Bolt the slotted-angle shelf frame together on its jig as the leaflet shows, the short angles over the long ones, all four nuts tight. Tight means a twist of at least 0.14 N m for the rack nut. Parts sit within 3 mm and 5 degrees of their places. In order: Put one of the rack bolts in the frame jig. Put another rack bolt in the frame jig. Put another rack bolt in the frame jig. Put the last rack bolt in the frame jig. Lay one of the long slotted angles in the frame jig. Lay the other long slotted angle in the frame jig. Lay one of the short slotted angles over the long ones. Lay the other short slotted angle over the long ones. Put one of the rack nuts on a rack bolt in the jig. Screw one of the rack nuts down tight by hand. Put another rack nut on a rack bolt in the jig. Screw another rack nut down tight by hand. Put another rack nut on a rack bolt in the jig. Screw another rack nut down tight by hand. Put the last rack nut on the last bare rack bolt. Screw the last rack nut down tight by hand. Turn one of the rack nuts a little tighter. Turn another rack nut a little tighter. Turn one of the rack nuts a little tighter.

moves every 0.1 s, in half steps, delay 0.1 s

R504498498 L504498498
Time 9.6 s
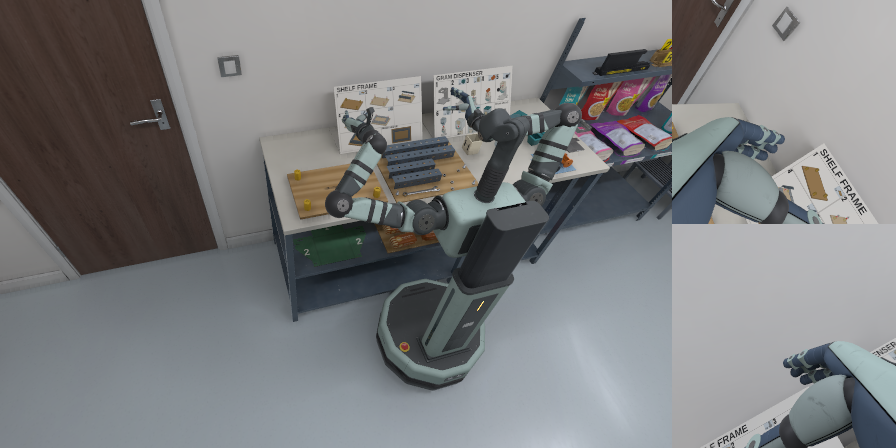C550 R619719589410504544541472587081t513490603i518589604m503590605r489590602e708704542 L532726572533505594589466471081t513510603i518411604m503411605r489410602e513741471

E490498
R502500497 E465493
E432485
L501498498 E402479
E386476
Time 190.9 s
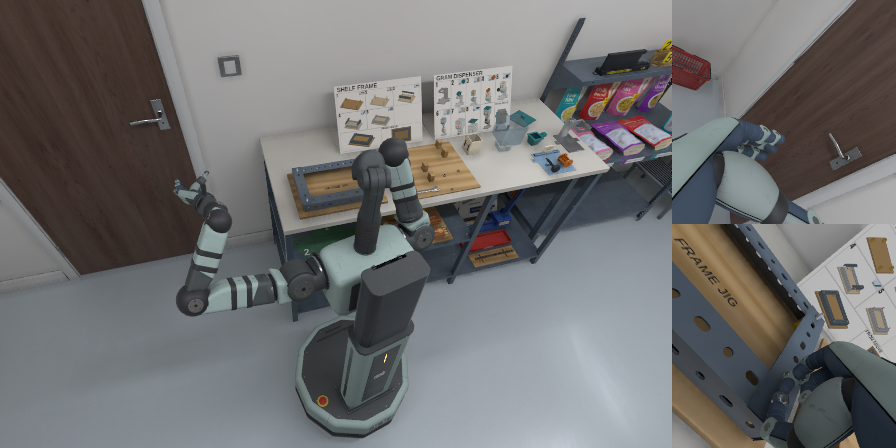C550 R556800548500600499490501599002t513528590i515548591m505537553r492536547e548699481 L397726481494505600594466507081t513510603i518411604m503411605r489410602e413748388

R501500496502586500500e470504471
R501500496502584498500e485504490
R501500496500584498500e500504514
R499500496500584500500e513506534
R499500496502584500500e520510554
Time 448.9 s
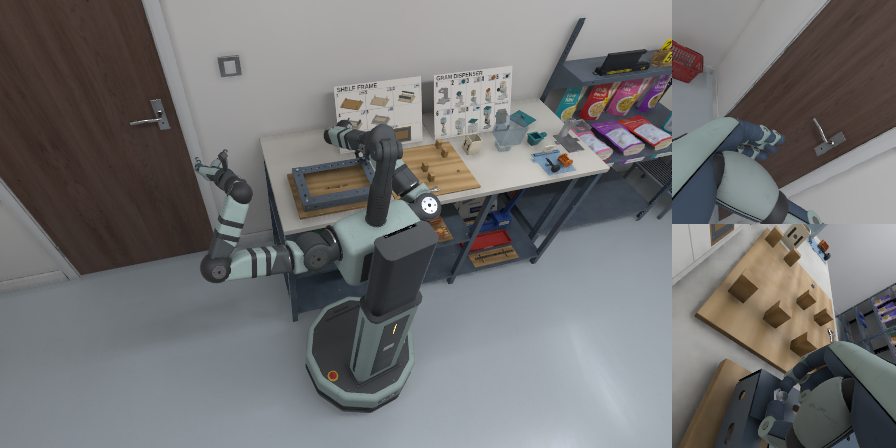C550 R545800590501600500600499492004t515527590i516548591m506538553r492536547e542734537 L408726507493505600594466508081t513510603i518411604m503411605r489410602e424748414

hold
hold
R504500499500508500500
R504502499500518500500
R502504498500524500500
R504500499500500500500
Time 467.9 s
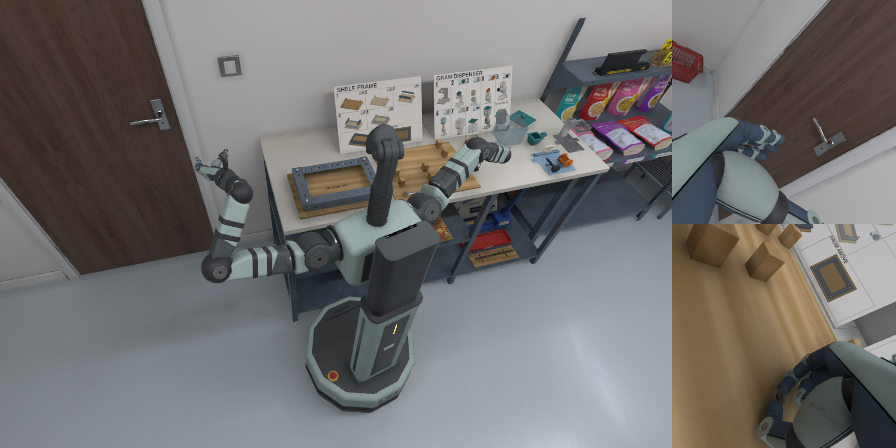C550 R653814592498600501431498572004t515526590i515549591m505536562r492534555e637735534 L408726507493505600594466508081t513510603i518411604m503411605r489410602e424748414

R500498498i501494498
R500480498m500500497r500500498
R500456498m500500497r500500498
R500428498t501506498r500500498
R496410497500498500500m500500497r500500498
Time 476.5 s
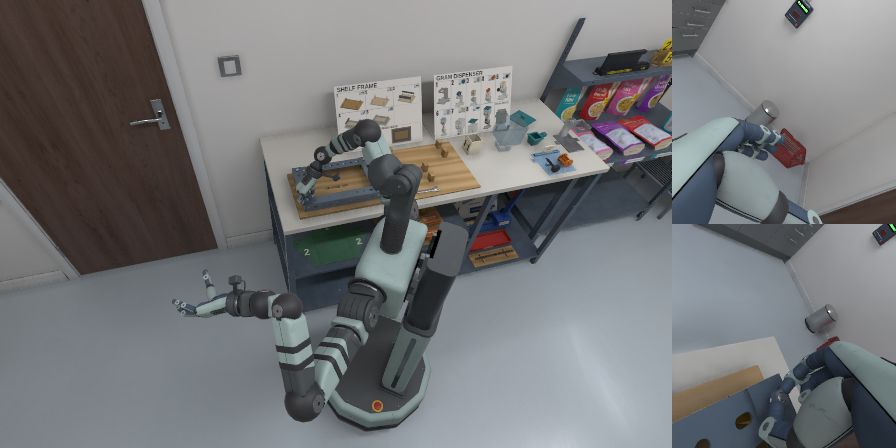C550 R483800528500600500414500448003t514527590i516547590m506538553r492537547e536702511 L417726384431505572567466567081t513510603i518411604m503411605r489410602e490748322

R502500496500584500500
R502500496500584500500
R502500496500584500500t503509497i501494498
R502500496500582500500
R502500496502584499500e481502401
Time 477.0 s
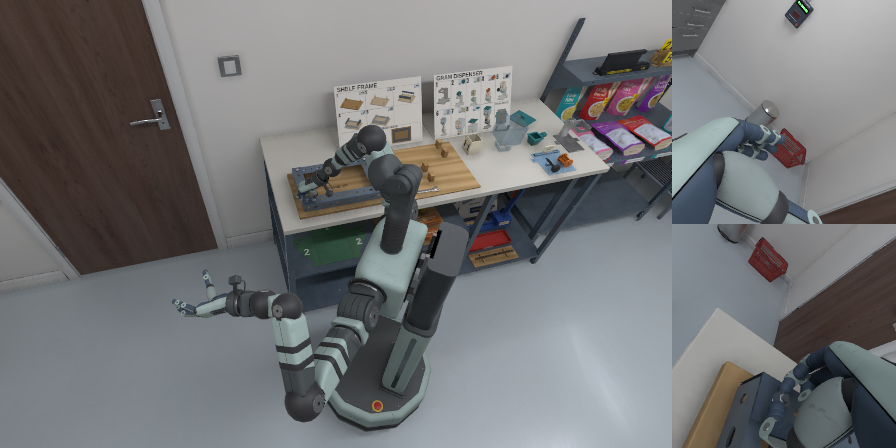C550 R483800528500600500401500515003t514527590i516547590m506538553r492537547e535698496 L417726384431505572566466567081t513510603i518411604m503411605r489410602e490748322

R502500496502584499500e495500423
R502500499501584502500e498500452
R502500499501584502500e495504473
R502500499502584499500e490506495
R500500497502584499500e482510516
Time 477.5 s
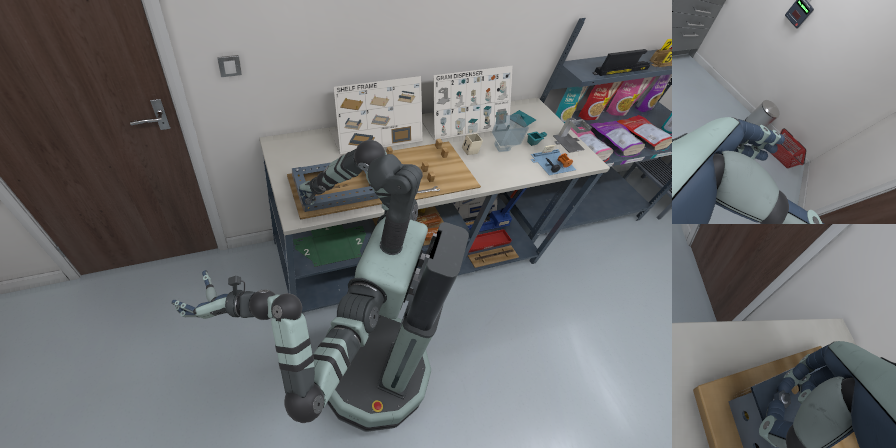C550 R483800528500600500439500579003t514528590i515548591m506538553r492537547e533698479 L417726383431505572566466567081t513510603i518411604m503411605r489410602e490748322

R500500497501584502500e472514535
R502500496501586502500e463522531
R502500496500586500500e455530530
R500500494500586500500
R500500494500584500500
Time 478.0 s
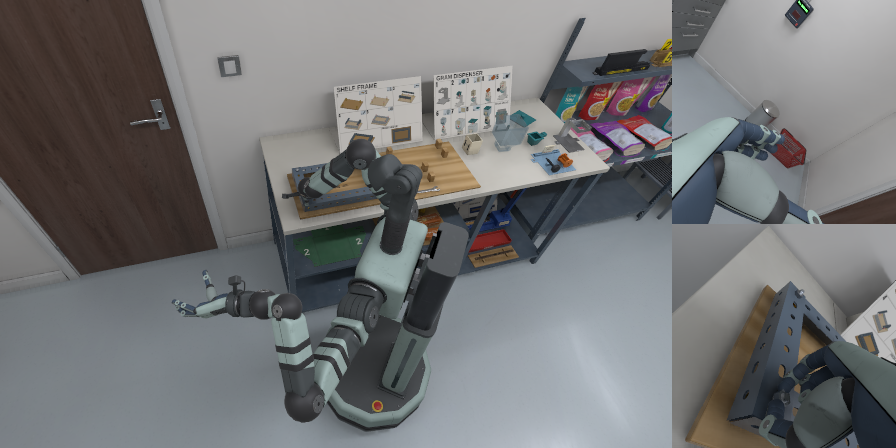C550 R484800528500600500512500599003t515528590i515549591m506538553r492537547e526702486 L417726383431505572566466567081t513510603i518411604m503411605r489410602e490748322

R500500494500584500500
R502500496500584500500
R500500494499584498500
R500500494499582498500
R500500494500568500500
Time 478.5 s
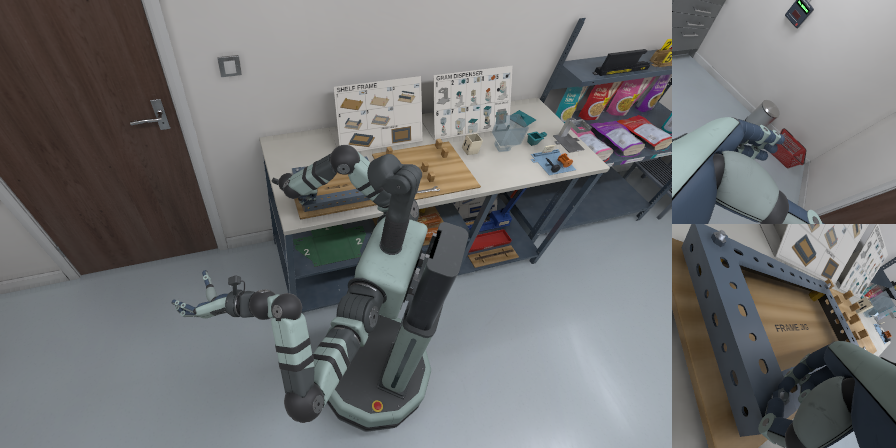C550 R484800527500600500578500563002t515529590i515549592m506538553r492537547e515712490 L417726383431505572566466567081t513510603i518411604m503411605r489410602e490748322

R500500494500548500500
R500500494500526500500
hold
R499500496498502501500
Rt501506497i502491495
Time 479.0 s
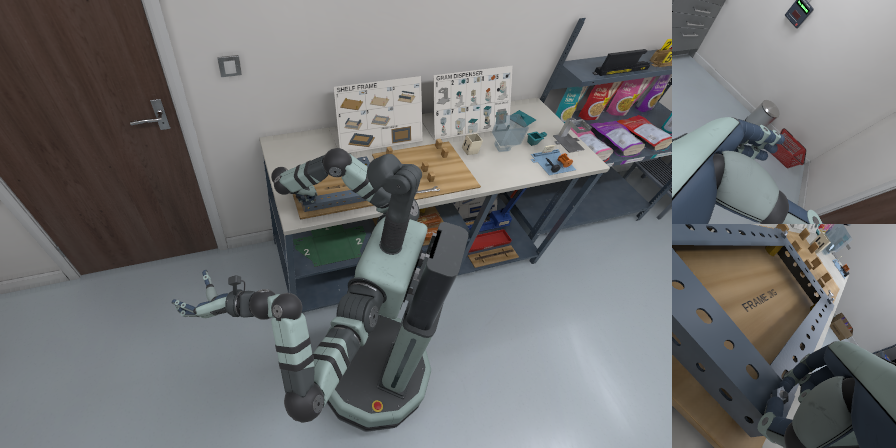C550 R484800527500600501595500530002t516529590i515549592m506538553r492537547e511717493 L417726383431505572567466567081t513510603i518411604m503411605r489410602e490748322

hold
R503500500500500500500
hold
hold
hold
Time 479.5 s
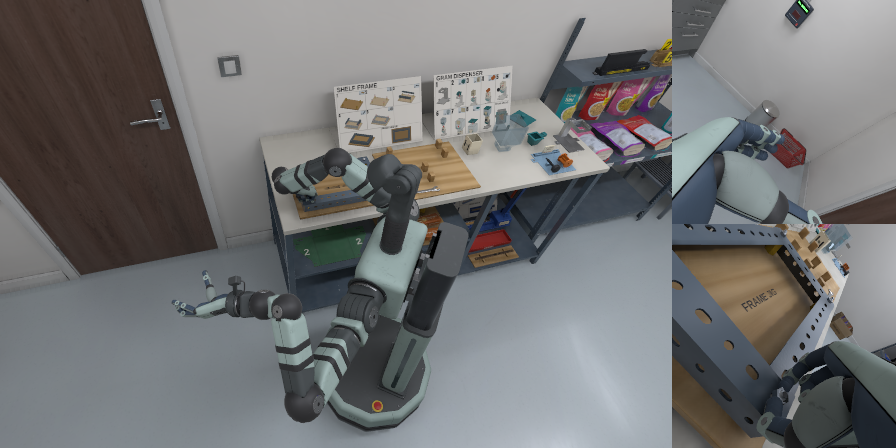C550 R484800527500600501596500529003t517528590i516549591m506538553r492537547e511717493 L417726383431505572566466567081t513510603i518411604m503411605r489410602e490748322

R503500500
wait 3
Rt499507497i501492496
R500500497t499503498i500496498
R499500496497498500500t501500500i500499500
Rt500499500i500501500
R499498496500496500500t500499500
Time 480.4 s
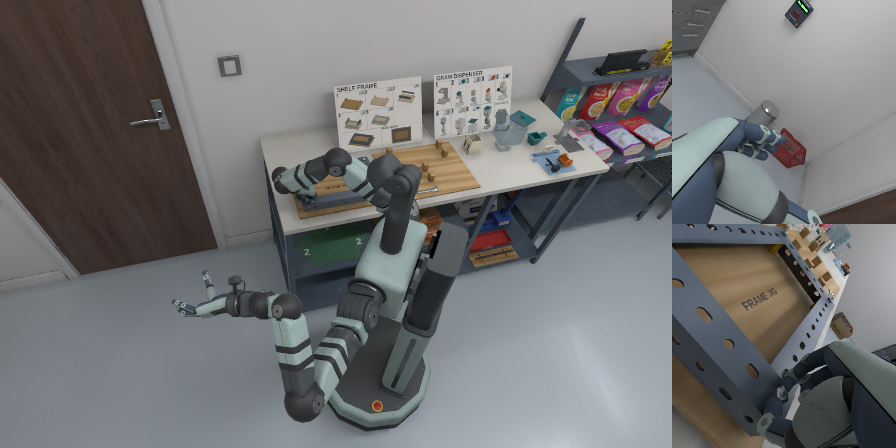C550 R484800527500600499595500530004t517528590i516550592m506538553r492537547e511717493 L417726383431505572567466567081t513510603i518411604m503411605r489410602e490748322

R499498496500480500500t500498500i500500499
R500498497500460500500t500498500i500500499
R502498499498436501500t500494501i500504499m500500501r500500501
R501498502498416501500t498495501i499505499m500499504r500499504
R503498503500406503500t498497500i499505499m500498506r500497505
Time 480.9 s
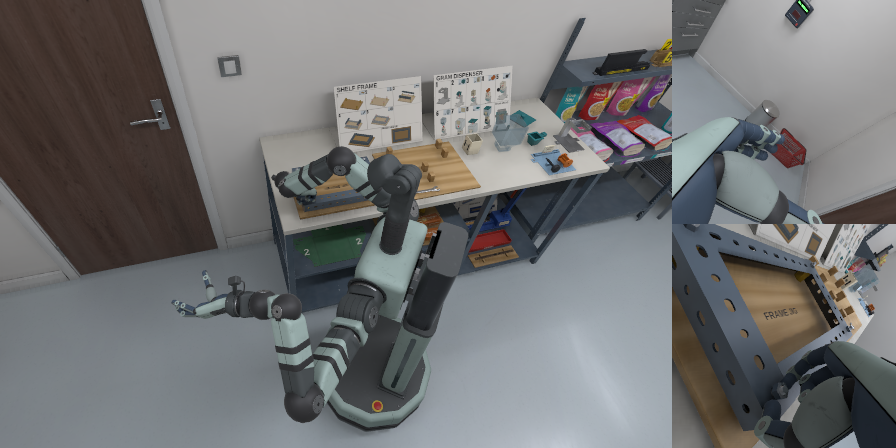C550 R483800526500600499579500562010t517524591i515555592m506538553r492537547e514713490 L417726383431505572566466567081t513510603i518411604m503411605r489410602e490748322

R503498503501410502500m500499506r500498506
R501498502500426500500m500500505r500499505
R503498503500446500500i500499501m500500504
R501498502498472501500r500500502
R501498502498490501500t499500500
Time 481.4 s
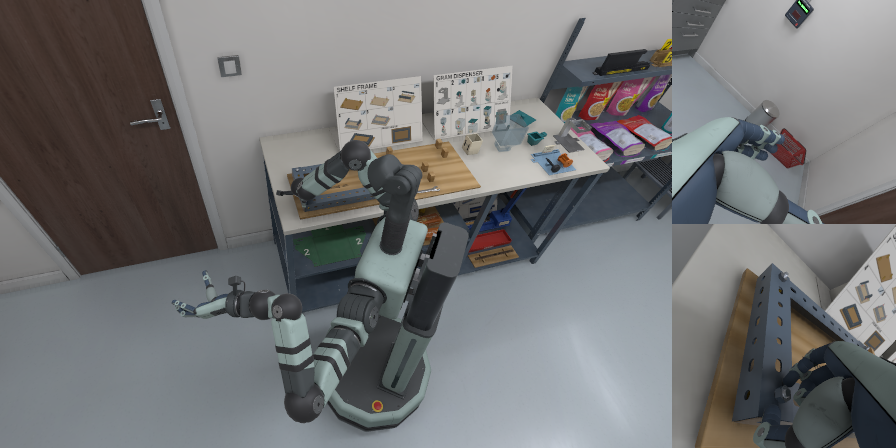C550 R483800527501600500523500597013t515522590i514558591m506537561r492534555e524704487 L417726383431505572567466567081t513510603i518411604m503411605r489410602e490748322

R503500500i500499500
hold
Rt500501500i500498500
Rt500504500i500495500
hold
Rt500504500i500500499
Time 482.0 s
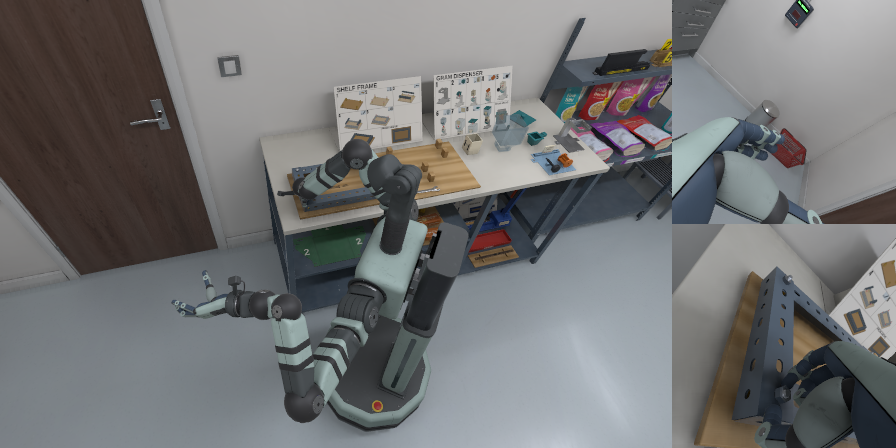C550 R483799527500600499522501598008t514525591i514555592m506536562r492534555e525703487 L417726383431505572566466567081t513510603i518411604m503411605r489410602e490748322

Ri500501499
hold
Rt500502500
hold
Rt500502500
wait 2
Rt500501500
Rt500502500
hold
Rt500502500
hold
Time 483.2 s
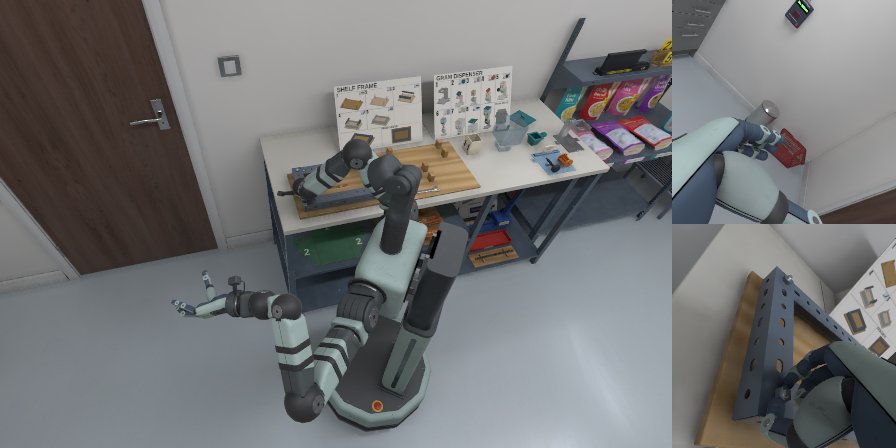C550 R483800526500600499522501598003t515531591i514556591m506536562r492534555e525703487 L417726383431505572566466567081t513510603i518411604m503411605r489410602e490748322

Rt500502500
hold
Rt500502500
hold
Rt500498499
Rt500500498i500497499m500500499r500500499
Rt501503497i501495498m500500497r500500497
hold
Rm500500497
Rt500502499m500500497r500500498
Rr500500498
Rm500500497r500500498
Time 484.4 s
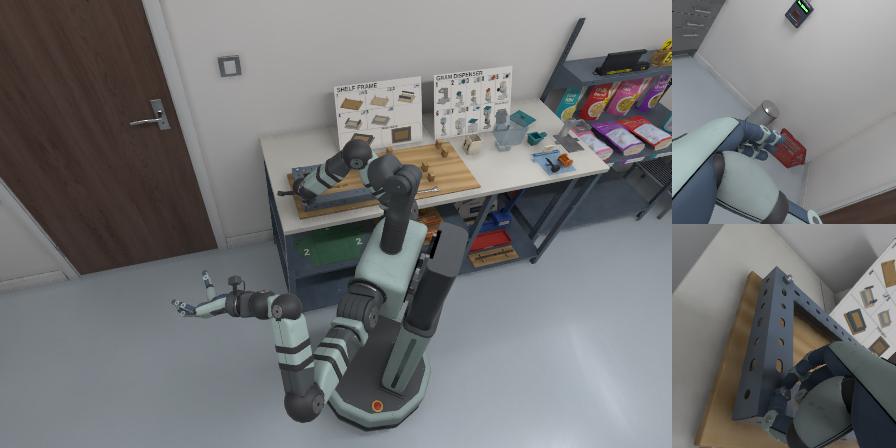C550 R483800527500600499522501598001t515532589i515555591m506536558r492534552e525703487 L417726383431505572567466567081t513510603i518411604m503411605r489410602e490748322

Rr500500498
Rm500500497r500500498
Rr500501498
Rm500501498r500501498
hold
Rr500501499
Rr500501499
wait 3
Ri500498499m500500501r500500501
Rt500496500i500504500m500500502r500499502
Rt499495500i501505500
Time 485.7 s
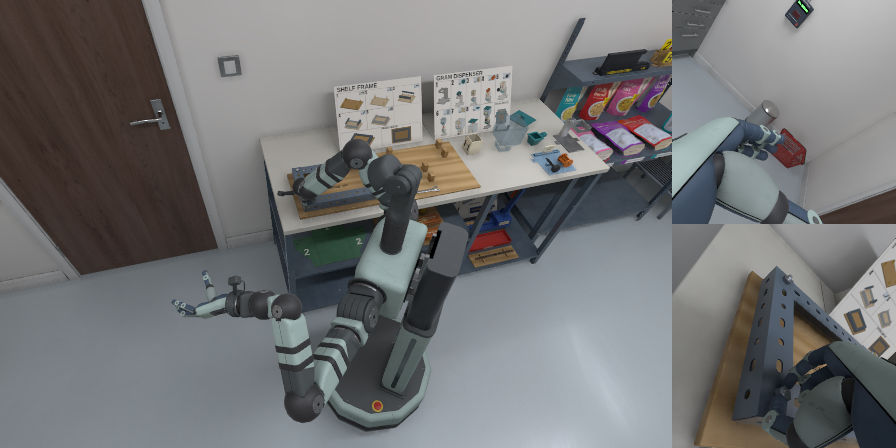C550 R483800527500600499522501598001t515532589i515555591m506537553r492536547e525703487 L417726383431505572566466567081t513510603i518411604m503411605r489410602e490748322

Rt495496500i505503500m500500502r500499502
Rt491500500i509499500m500500502r500500502
Rt489504500i510496500m500500502
Rt492506500i507495500m500500502
Rt498507499i501494499r500500501
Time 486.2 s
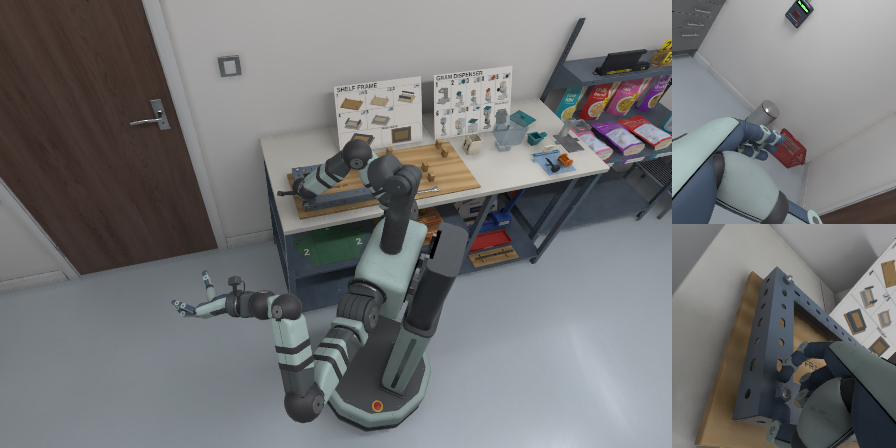C550 R483800526500600499522501598005t507529589i523557591m506537556r492535550e525703487 L417726383431505572566466567081t513510603i518411604m503411605r489410602e490748322

Rt504508499i497493499
Rt507508498i495492498m500500501
Rt506505499i496495499r500500501
Rt506504498
R503500503t507503498i497497498
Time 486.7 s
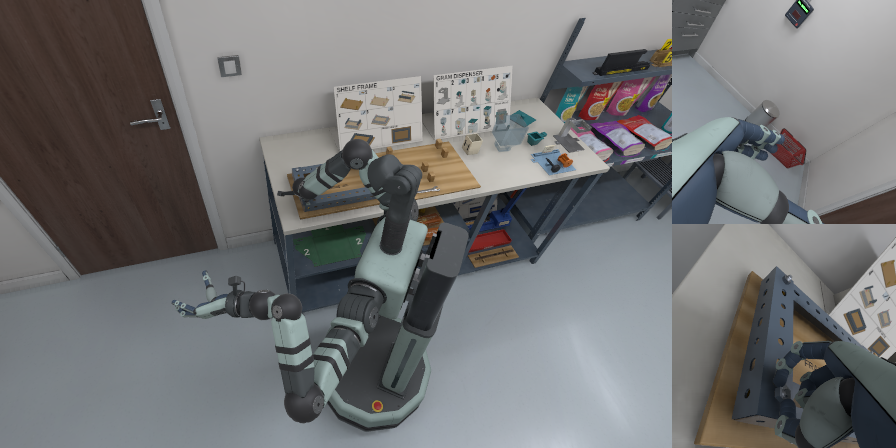C550 R483799526500600499522501598000t505536590i522551591m506537558r492535551e525703487 L417726383431505572566466567081t513510603i518411604m503411605r489410602e490748322

Rt507503497i496497497
Rt508504497
Rt508505496i496496497
Ri496496497
Rt506506496m500500501
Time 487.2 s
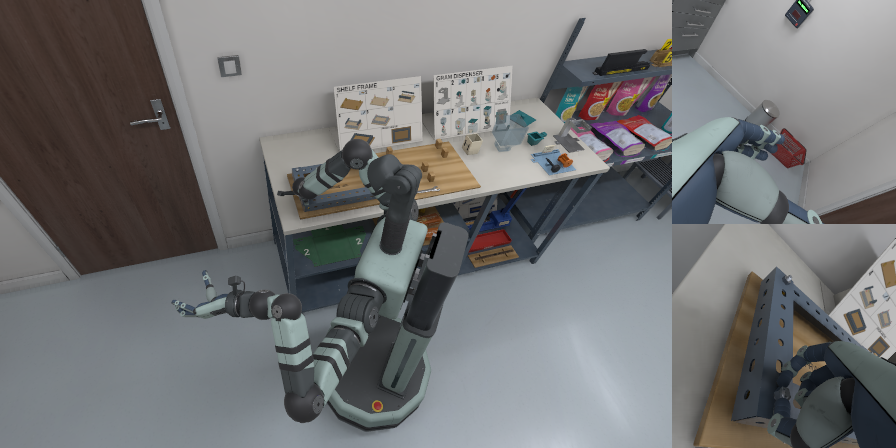C550 R483799527500600499522501598000t511533590i519553591m506537558r492535552e525703487 L417726383431505572566466567081t513510603i518411604m503411605r489410602e490748322

hold
Rt502499499i499501500
Rt501496499i499504500
Rt501495500i499505500
Rt497496500i502504500
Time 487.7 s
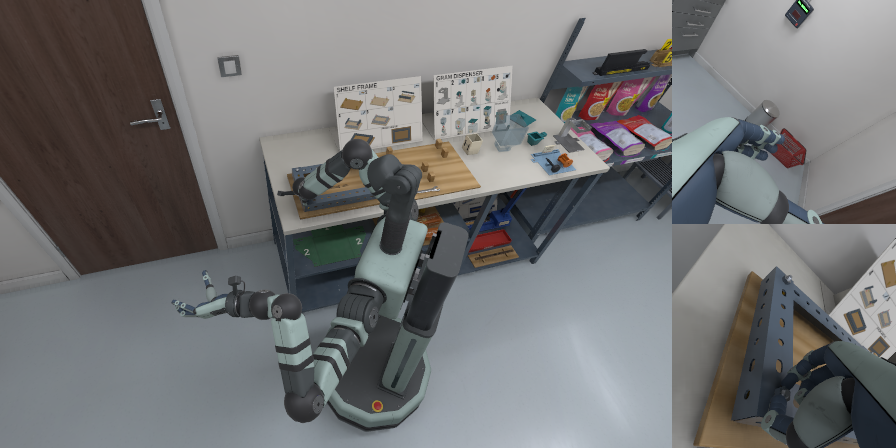C550 R483799527500600499522501598003t515531589i514556591m506537559r492535552e525703487 L417726383431505572566466567081t513510603i518411604m503411605r489410602e490748322

Rt492499500i507500500
Rt489503500i511496500
Rt490505500i510495500
Rt495506500i504494500
Rt501507499i498493499
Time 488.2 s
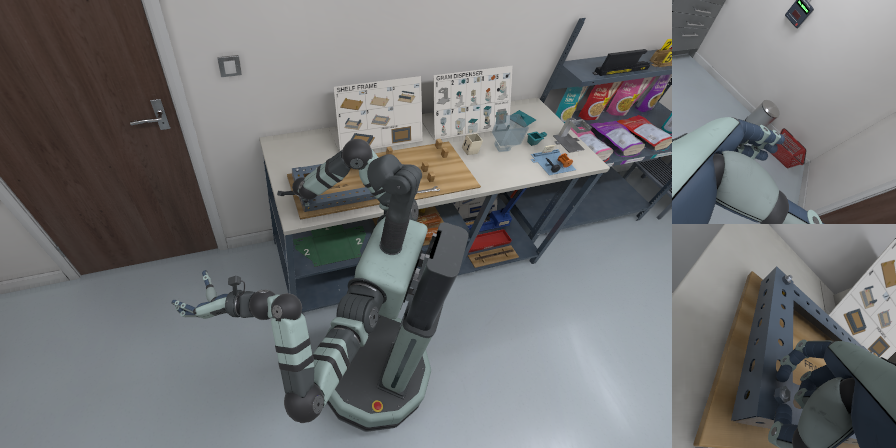C550 R483799527500600499522501598004t505530589i524556591m506537559r492535552e525703487 L417726383431505572566466567081t513510603i518411604m503411605r489410602e490748322

Rt505508498i495492498
Rt507506499
R501500502
Rt506504498i497497498
Rt507504497
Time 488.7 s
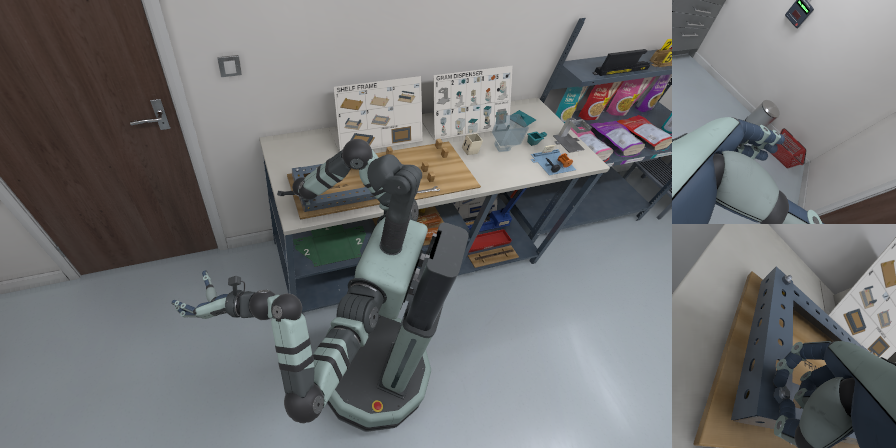C550 R483799526500600499522501598000t506536590i522551591m506537559r492535552e525703487 L417726383431505572567466566081t513510603i518411604m503411605r489410602e490748322

Rt507504497i496497498
Rt508504497i496497498
Rt508505496i496496497
Rt507505496i496496497
Rt506506496
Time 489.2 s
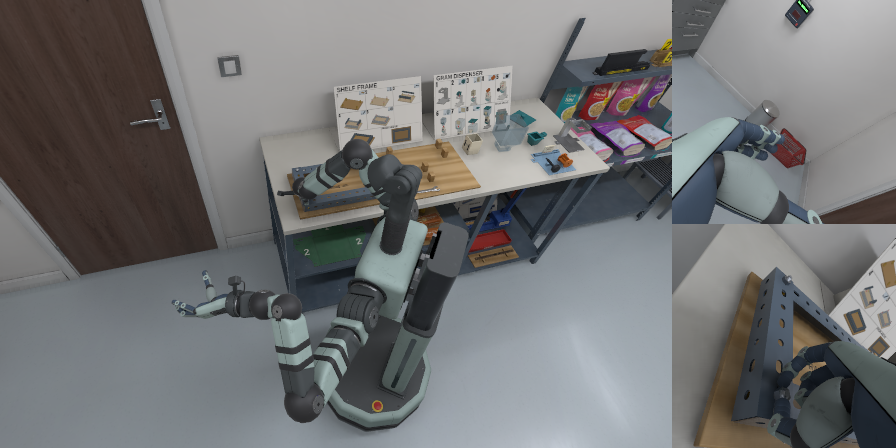C550 R483799527500600499522501598000t511533590i518554592m506537559r492535552e525703487 L417726383431505572566466567081t513510603i518411604m503411605r489410602e490748322

Rt503500500i498500500
Rt502497500i499503500
Rt501495500i499505500
Rt499496500i501504500
Rt494498500i505502500
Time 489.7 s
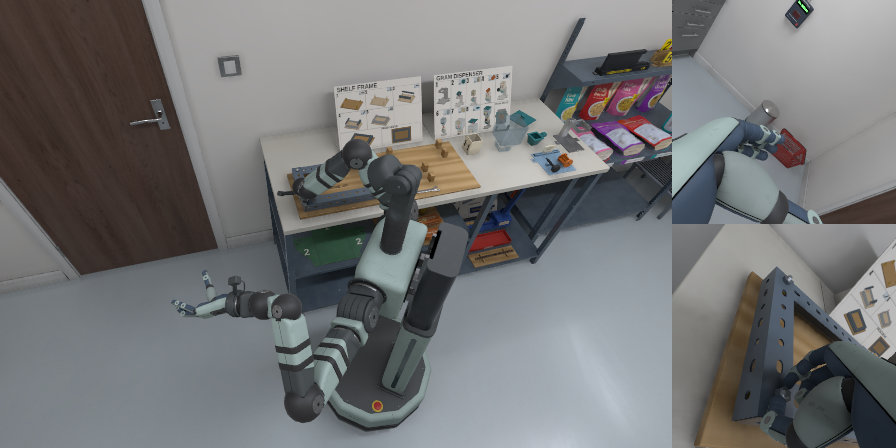C550 R483800527500600499522501598004t515530590i514557591m506537559r492535552e525703487 L417726383431505572566466567081t513510603i518411604m503411605r489410602e490748322

Rt490502500i510498500
Rt489505500i511495500
Rt493506499i507494499
Rt499507499i501494499
Rt504508498i496493498
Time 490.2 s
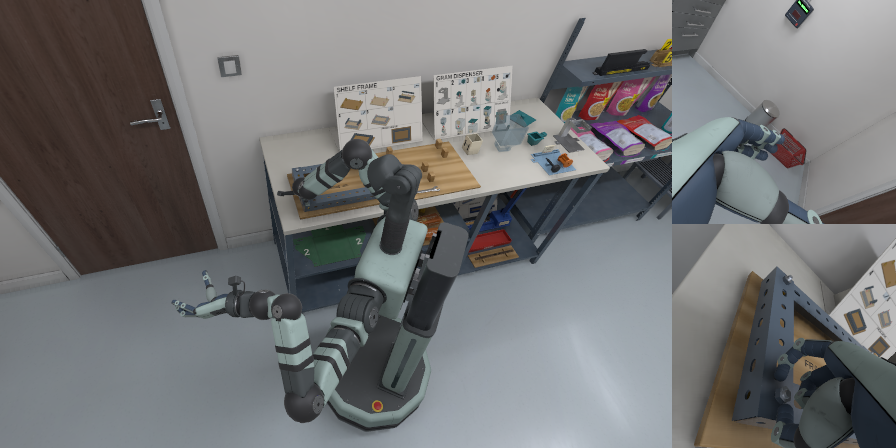C550 R483800527500600499522501598002t504532589i526555591m506537559r492535552e525703487 L417726383431505572566466567081t513510603i518411604m503411605r489410602e490748322

Rt506508498i495493498
Rt506505499
Rt506504498i497497499
Rt507503498
Rt507503497i496497498
